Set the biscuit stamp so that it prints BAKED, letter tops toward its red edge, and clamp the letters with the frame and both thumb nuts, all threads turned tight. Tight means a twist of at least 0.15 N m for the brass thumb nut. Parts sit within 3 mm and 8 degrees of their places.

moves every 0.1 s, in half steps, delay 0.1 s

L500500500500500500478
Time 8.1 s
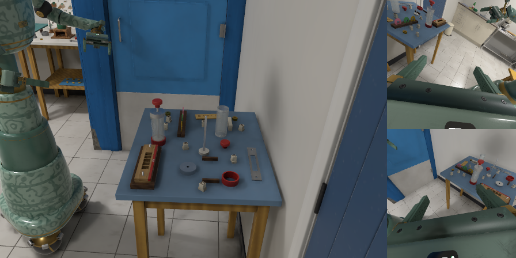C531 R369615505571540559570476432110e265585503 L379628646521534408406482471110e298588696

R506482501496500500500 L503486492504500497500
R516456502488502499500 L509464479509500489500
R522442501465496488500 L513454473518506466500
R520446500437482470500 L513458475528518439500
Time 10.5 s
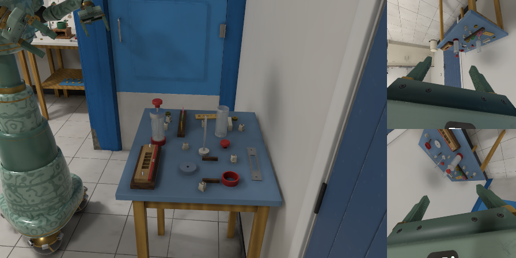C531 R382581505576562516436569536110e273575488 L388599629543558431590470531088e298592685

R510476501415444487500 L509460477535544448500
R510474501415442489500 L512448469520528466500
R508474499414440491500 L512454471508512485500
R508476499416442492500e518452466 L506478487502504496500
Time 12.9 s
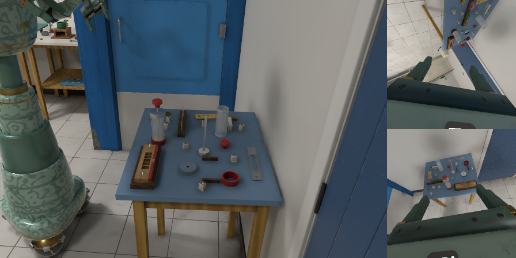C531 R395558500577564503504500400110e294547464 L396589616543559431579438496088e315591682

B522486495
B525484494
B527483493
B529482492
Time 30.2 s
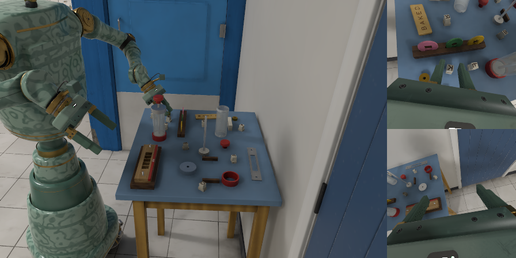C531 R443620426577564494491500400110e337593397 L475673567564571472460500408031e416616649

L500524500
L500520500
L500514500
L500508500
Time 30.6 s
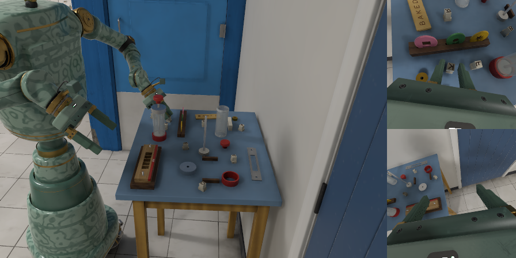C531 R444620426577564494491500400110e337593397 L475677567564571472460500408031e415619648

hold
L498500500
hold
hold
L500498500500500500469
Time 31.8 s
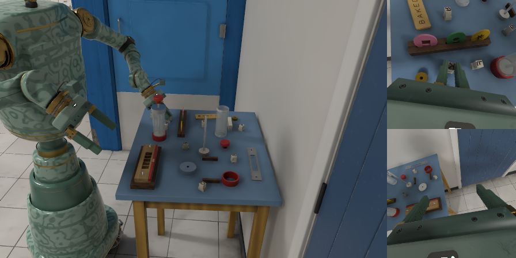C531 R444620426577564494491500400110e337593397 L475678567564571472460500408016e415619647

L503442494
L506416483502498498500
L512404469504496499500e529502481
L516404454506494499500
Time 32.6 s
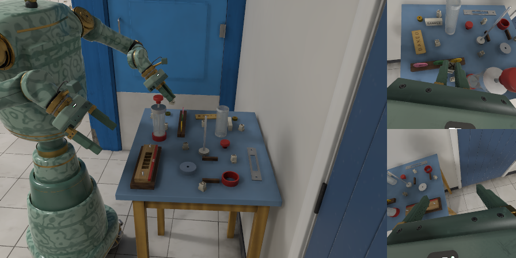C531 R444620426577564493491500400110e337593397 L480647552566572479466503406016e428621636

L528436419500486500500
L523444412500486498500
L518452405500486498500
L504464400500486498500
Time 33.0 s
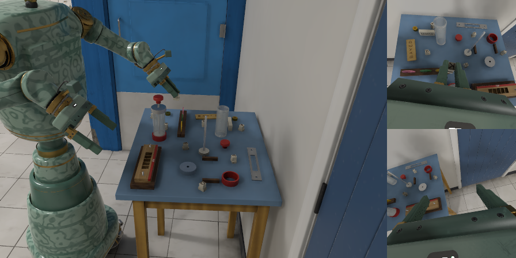C531 R444620426577564493491500400110e337593397 L486634532568572487477504403016e443624605

L493478396500486498500
L480500399500486498500
L468518401498488498500
L459536410498488498500
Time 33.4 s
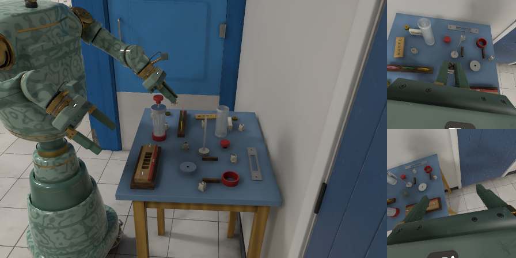C531 R444620426576564493491500400110e337593397 L483633510570572494487504401016e443624579

L452548417496488498500
L447558423494490499500
L445562427494492499500
L444566431496496500500
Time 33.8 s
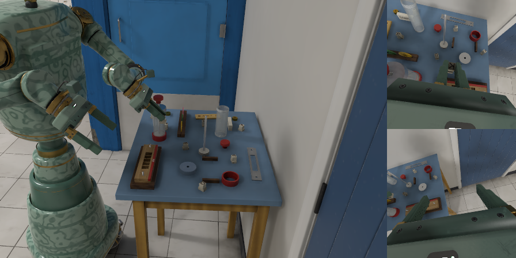C531 R444620426577564493491500400110e337593397 L473643496570571497494502400016e438627567

L448566433496498500500
L453568440
L462564451
L474550469
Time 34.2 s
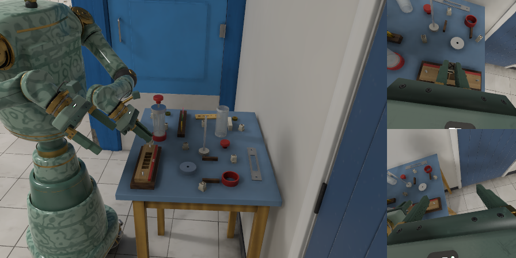C531 R443620426577564493491500400110e337593397 L462658481571570498497500400016e429629554

L486534486
L496518498
L500506500
hold
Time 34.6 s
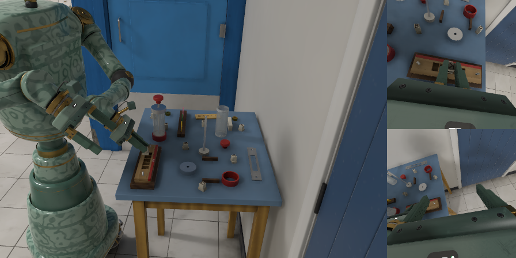C531 R444620426577564493491500400110e337593397 L461663480571571497496500400016e428629553

hold
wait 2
L502500500500498500500
L504502499500496500500
L504506499
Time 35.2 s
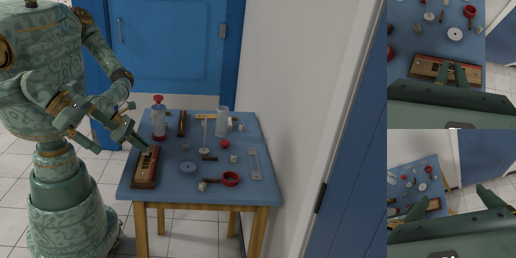C531 R444620426577564494491500400110e337593397 L461663479571571498497500400016e428629553

L502512500
L500518502
L500522502
L498520500
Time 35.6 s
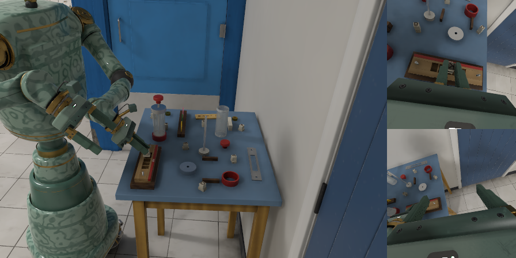C531 R444620426577564494491500400110e337593397 L461666479571571499498500400016e428629552

L500516500
L498512500
L500510502
L500510502
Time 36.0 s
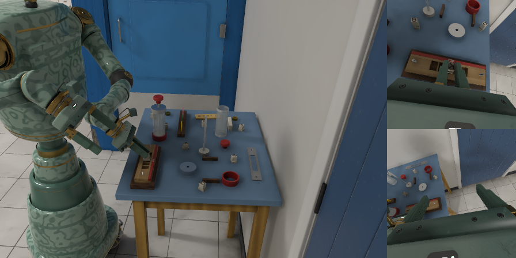C531 R444620426577564494491500400110e337593397 L461669479571571499498500400016e427630552

L500510500
L498510500
L498510500
hold
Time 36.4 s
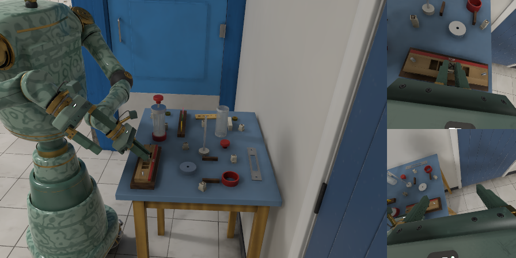C531 R444620426577564494491500400110e337593397 L461671479571571499498500400016e427630552

hold
hold
L500500502500500500514
hold
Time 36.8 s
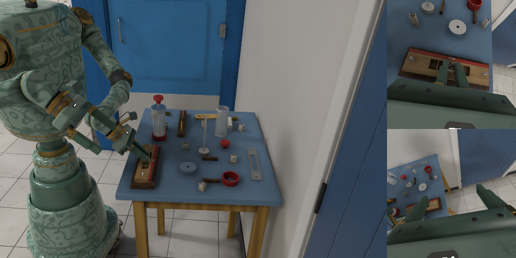C531 R444620426577564494491500400110e337593397 L461672479571571499498500400023e427630552

hold
hold
L500484504
L499458510
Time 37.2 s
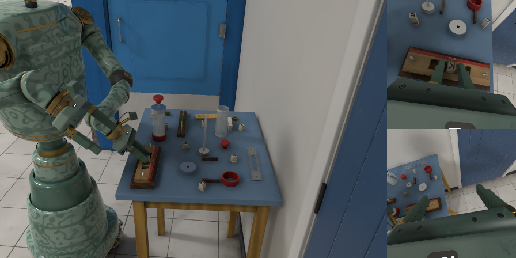C531 R444620426577564494491500400110e337593397 L461671480571571499498500400030e427630553

L492448533499500506500
L485456569500500514500e509526560
L482472597501500522500e502540579
L478484608500498530500e490548583
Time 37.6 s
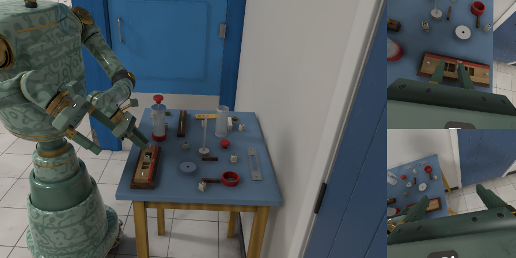C531 R444620426577564494491500400110e337593397 L459662492564577498497500400030e429635563

L476496612502498534500
L476500612502498536500
L476504608502498534500e458542565
L477504600500496532500e510502582
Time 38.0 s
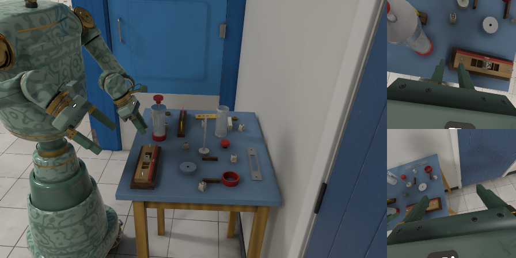C531 R444620426577564494491500400110e337593397 L454662514543590498498499400030e422645579

L478506596498488532500e560460604
L481506600492464533500e579430623
L481506606487440537500e569416629
L480504608487426537500e550410629
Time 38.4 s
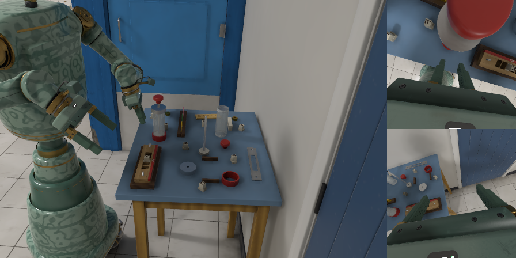C531 R444620426577564494491500400110e337593397 L451662531526597499514495401030e432638596

L483502605490422535500e519428619
L491500608492416529500e492446612
L499502609495414524500
L515504609496414514500
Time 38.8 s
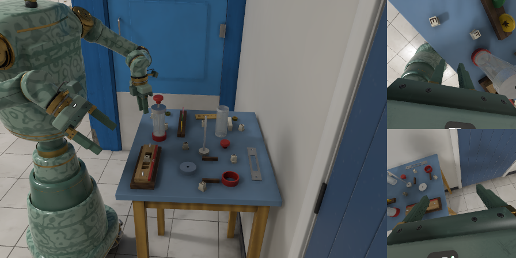C531 R444620426577564494491500400110e337593397 L449662553504600500565497424030e437624620

L530510602499424506500
L534530583502450502500
L529548558502476500500
L516546530
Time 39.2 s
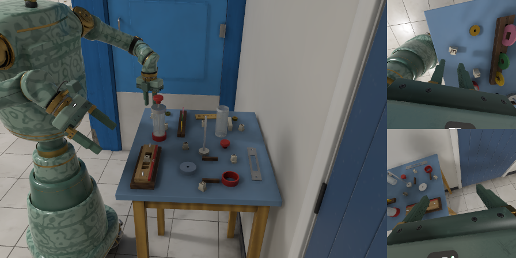C531 R443620426577564494491500400110e337593397 L454667572500600500592500461030e429617638

L506532513e482518502
L500516502500500500500
hold
hold
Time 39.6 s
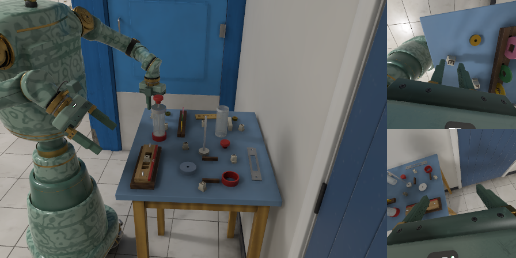C531 R444620426577564494491500400110e337593397 L456673574500600500593500463030e425620640

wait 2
L498512498500502500500
L499524496500504500500
L498530498
L498528500
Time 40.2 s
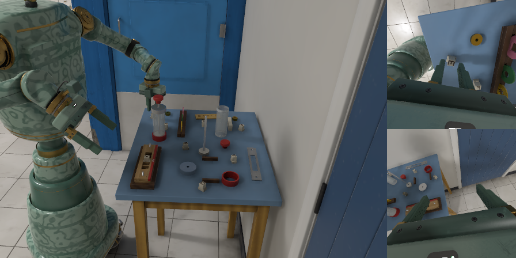C531 R444620426577564494491500400110e337593397 L456675574500600500592500461030e424621639

L498520500
L500512500
hold
hold
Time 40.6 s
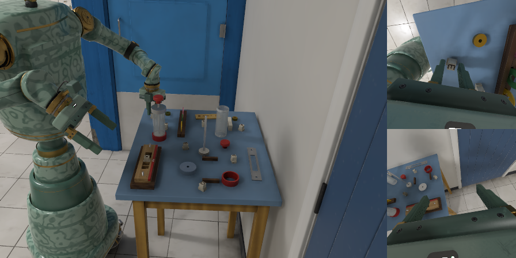C531 R444620426577564494491500400110e337593397 L456680574500600500592500461030e423623638

hold
L500500500500500500470
hold
hold
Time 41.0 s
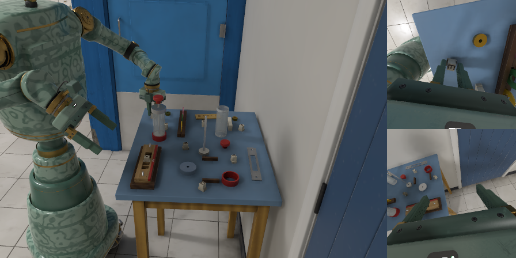C531 R444620426577564494491500400110e337593397 L456680574500600500592500461016e423623638

hold
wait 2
L498484500
L498456498
L496432487500512500500
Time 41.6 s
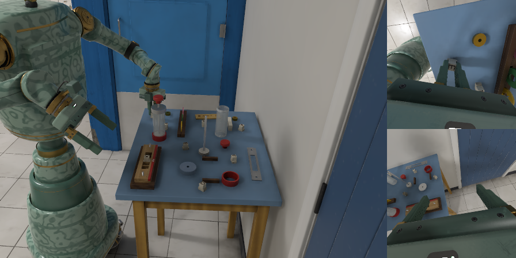C531 R444620426577564494491500400110e337593397 L456676574500600500592500461016e424622639

L488420470500538500500
L483428456500564500500
L480446449500582502500e537500462
L479468445500592502500e530514453
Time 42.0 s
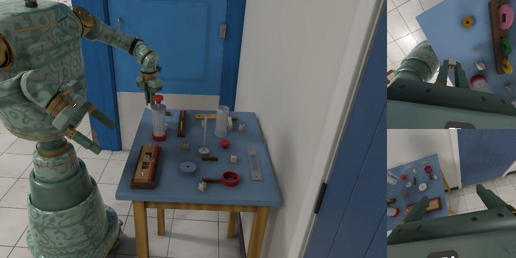C531 R443620426577564493491500400110e337593397 L453663567500600500575500434016e430618636

L477482443500596500500e527520449
L475488440500598500500e523522444
L473494440500596500500e519524442
L473496440500596500500e516526439
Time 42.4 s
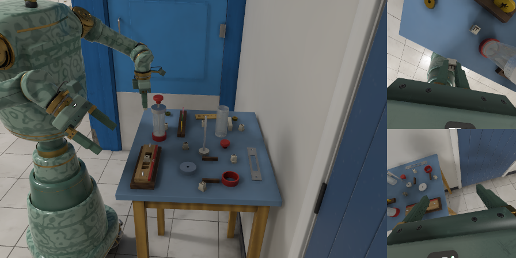C531 R444620426577564493491500400110e337593397 L448659554500600500507500400016e436622623

L473498440500596500500e519514444
L471500442498596500500e521504446
L467500443498596500500e521500448
L456500446500592500500e521498448
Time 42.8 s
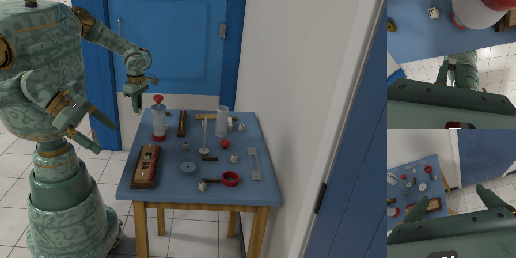C531 R444620426577564493491500400110e337593397 L441659542500600500441500419016e440624611

L444498449500588500500e517498446
L431502459500568502500e506508452
L426510477498534502500
L442512493498510500500
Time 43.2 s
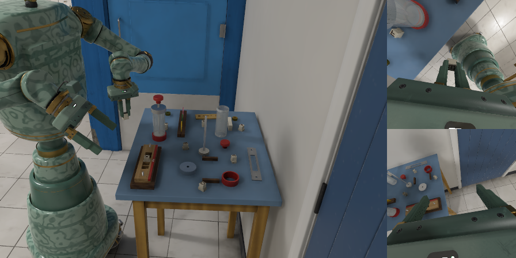C531 R444620426577564494491500400110e337593397 L430659534500600500411500454016e442624603

L470506500
hold
hold
hold
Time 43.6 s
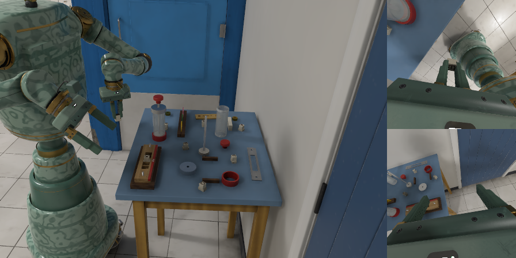C531 R444620426577564494491500400110e337593397 L424661533500600499411500455016e441626601

L500500500
hold
B502500498
B506499495
B510498492
B514497489
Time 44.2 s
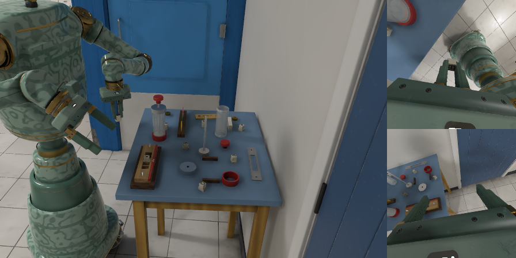C531 R443619425577564493491500400110e337593397 L425661533500600499410500456016e443626600

B518496486
B522496482
B525495480
B527494478
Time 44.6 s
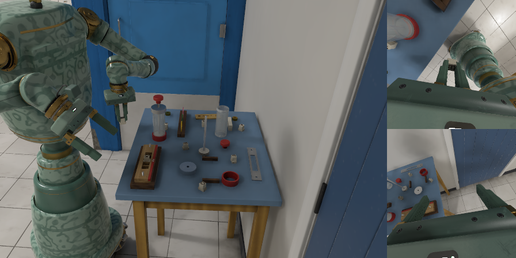C531 R445620418576564490487500401110e338593394 L431661526500600499409500459016e451626593

B529494477
B530494475
B532494474
B532493474
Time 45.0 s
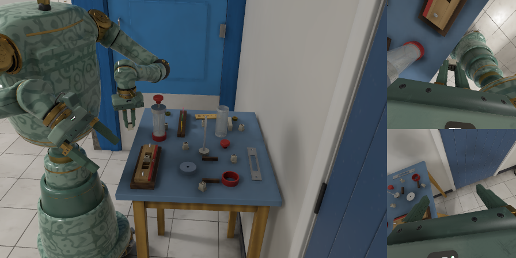C531 R448620404575564484479500402110e340593388 L442661513500600499406500466016e469626576

B532493474
B531493474
B529494476
B527495478
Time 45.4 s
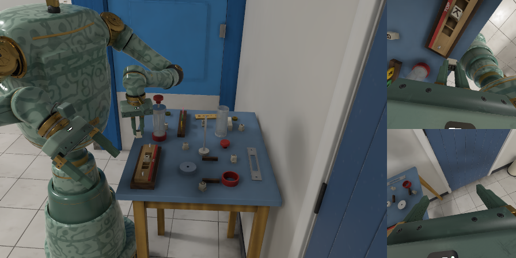C531 R450620392574564479473500404110e340593383 L451661501500600500404500473016e480626564

B525495480
B522495482
B519496484
B515497488
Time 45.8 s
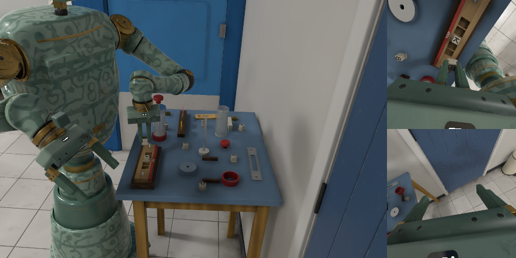C531 R451620380572564475467500406110e340593378 L459661489500600499402500479016e493626549

B511498491
B507499494
hold
hold
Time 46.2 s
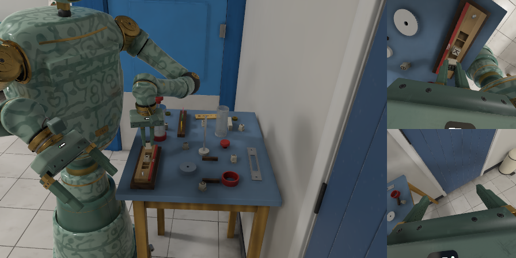C531 R451620376572564473464500407110e340593377 L461661484500600500402500481016e496626545

hold
hold
hold
hold
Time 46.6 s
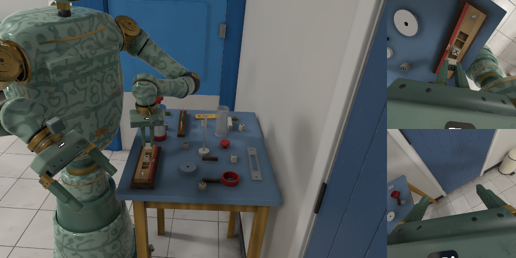C531 R450620376572564473464500407110e340593377 L461661484500600499402500481016e496626545

Le516478498
Le529456496
Le533444494
Le531442492
